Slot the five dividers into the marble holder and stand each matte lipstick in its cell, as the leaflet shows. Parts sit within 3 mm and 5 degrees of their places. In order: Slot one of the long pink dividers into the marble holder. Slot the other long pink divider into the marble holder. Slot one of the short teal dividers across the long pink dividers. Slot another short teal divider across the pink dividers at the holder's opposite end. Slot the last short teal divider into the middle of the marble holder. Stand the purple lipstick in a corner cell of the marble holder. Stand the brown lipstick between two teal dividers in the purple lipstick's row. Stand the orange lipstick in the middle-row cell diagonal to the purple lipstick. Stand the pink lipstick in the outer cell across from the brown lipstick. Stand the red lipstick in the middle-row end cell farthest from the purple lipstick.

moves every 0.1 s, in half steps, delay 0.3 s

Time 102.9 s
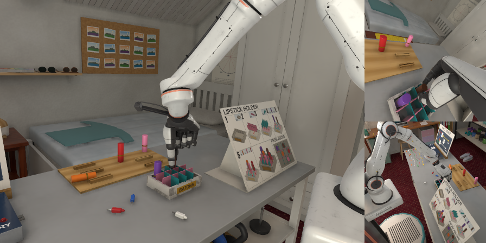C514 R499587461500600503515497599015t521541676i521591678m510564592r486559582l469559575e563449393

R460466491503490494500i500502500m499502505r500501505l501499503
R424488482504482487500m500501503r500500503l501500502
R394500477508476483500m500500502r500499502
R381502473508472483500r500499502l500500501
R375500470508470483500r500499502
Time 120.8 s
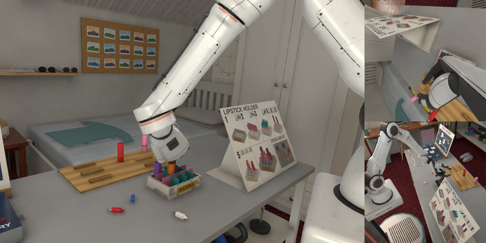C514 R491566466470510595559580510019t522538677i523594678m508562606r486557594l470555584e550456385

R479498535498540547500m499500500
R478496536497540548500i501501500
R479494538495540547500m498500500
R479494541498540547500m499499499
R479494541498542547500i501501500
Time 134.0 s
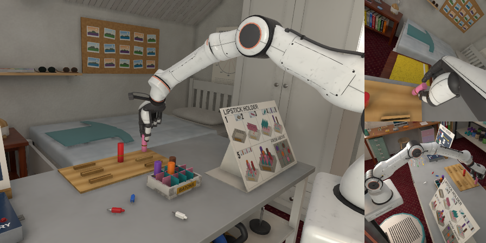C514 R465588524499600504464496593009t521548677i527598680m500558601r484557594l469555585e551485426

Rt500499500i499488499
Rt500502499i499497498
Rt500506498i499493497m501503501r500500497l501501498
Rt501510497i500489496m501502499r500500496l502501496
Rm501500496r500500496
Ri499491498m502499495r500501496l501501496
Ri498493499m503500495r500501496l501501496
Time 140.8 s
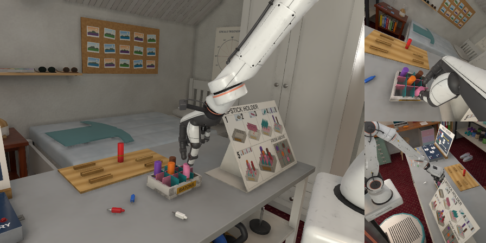C514 R510579448493600502464496593009t517549676i523594677m509564589r486561580l468559572e586437383

R396498573501512499500t502497500i499498500m499499507
R396496573501512499500t501498500m500498506r500499507l500500502
R397496571503512500500m500499505r500500503l500500502
R397496571503512500500i500499500r500500503l501500502
R400498568503512500500l501500502
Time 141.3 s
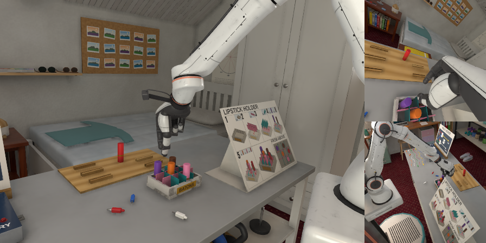C514 R486578464497600502474497596019t521539676i522596678m509562601r486558590l469556579e571445392

R404496567506512500500l501500502
R410496564506510500500l500500502
R416498559504510501500l500500502
R434500548504508501500l500499502
R456504533504506501500
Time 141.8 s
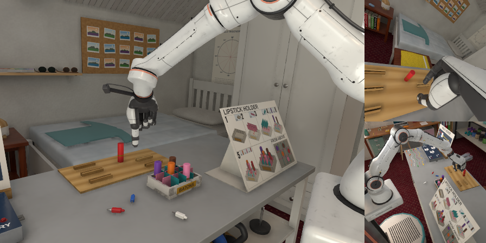C514 R459578482499600503484497599019t521538677i522596678m509561605r486557594l470556583e551463403

R478506518
hold
R500500503
hold
hold
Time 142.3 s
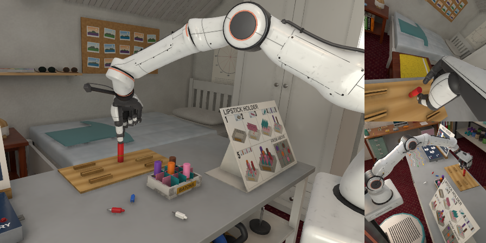C514 R445579491500600504489497599019t521538677i522596678m509561605r486557594l469555585e540481409

hold
hold
R503496503
hold
hold
hold
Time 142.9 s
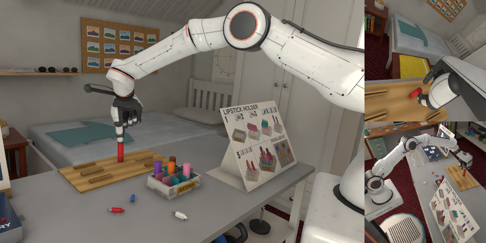C514 R445579492500600504489496599019t521538677i522596678m509561605r486557594l469555585e540481409

R504510498
R504522498497500500500
R503530500
R503526503t500503500i499498500
R503524500t500508500i500493500
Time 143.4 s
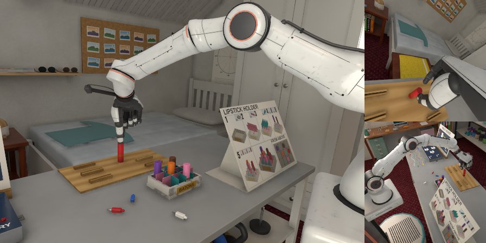C514 R446580492500600504489496599019t521538677i522596678m509561605r486557594l469555585e540482409

R504522498t500501500i500499500
Rt501504499i501495499m500500499r500500498l501500498
R501502499t500501500i500498500m500500501r500499500l501500500
Rt500503500i500497500
Rt500502501i500497501r500500501l500500501
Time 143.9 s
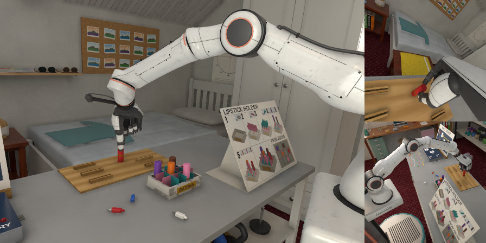C514 R446587492500600503489497599012t521543677i522592678m509561605r486557594l469555585e538485410

Rt500504500i500496500
Rt500501500i500498500
Rt500504499i500496499m500500499r500500499l500500499
Rt501507498i501493498m500500495r500500496l501500496
Rt500505499i500496499
Ri500496499m500500495r500500496l501501496
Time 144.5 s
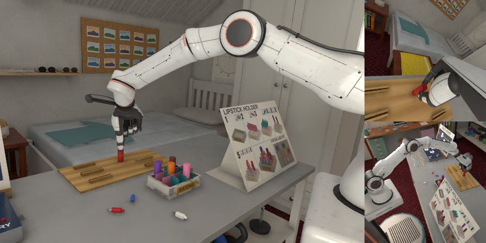C514 R446588492500600503489497599008t522545677i522588678m509561606r486557594l470555585e538485410

Rm500500495r500500496l501501497
Rt500505499r500500496l500501497
Ri501495499m500500496r500501496l500501497
R503494500m500501496
R503482500r499501497l500501498
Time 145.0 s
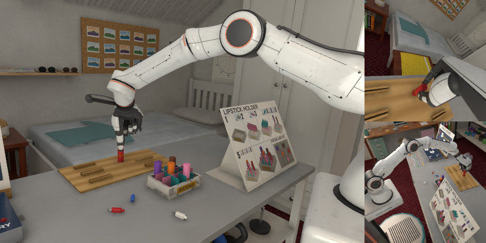C514 R446588492500600503489497599007t521546677i522587678m509562600r486557589l470556580e538485410

R501464501t500506498m500501497r499502498l500501498
R501444501r499502498
R504428498i501494498m500500498r500502498
R514408494500504500500t501506499l500501499
R530404484500512500500m500500498r500501498
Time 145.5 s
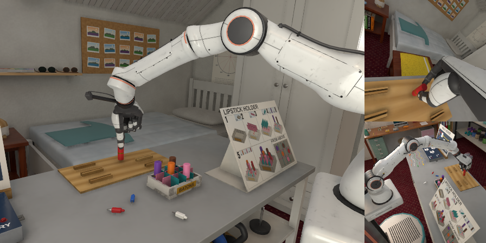C514 R446584492500600503490497599007t521546677i522587678m509563594r486558584l469558576e539484410

R564430469500526500500t501507498l500501499
R594466453499538499500t501508498i501493498m500501498r500501498l501500498
R614490447499546499500t501509498i501492498
R619496444499548499500i501491497r500501498
R619500443498548496500t501509497m500500499
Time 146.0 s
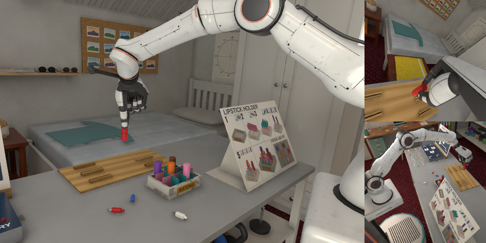C514 R453563489499600504499496600007t521546677i523587678m509563591r486560582l469559574e545470405

R619502443497550494500
R620502442496550496500l500501500
R616502444497548497500
R609500448498544496500
R594502456497538494500
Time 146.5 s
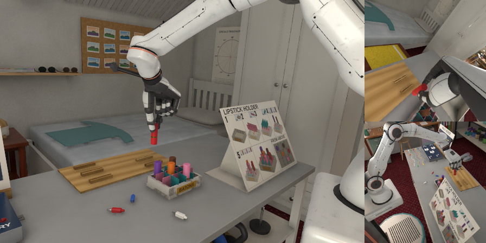C514 R484562474499600504542497591007t522547676i522586678m510564589r486561580l469559572e557454396

R565510470497526494500
R535516486498514496500
R513514495
hold
hold
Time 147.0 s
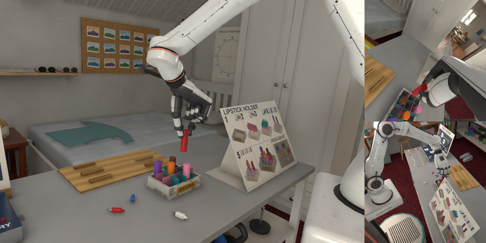C514 R509563462501600503571497571007t522547676i522586678m510564589r486561580l469560572e567446392

R504498498499500499500
hold
hold
R501510499
R503522497
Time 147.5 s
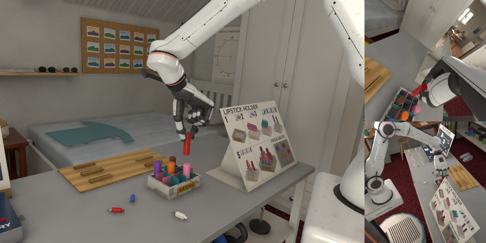C514 R510565462502600502572497569007t522547676i522586678m510564589r486561580l469560572e566447392

R503538494501502501500
R504546493
R504550493
R501544496
R501542499
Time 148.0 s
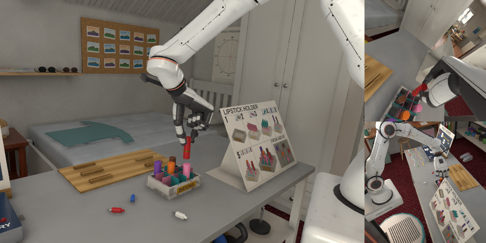C514 R510569461502600502573497569007t522547676i522586678m510564589r486561580l469560572e564448393

R503538500
R504534498
R503526500
R503518500
R501512501
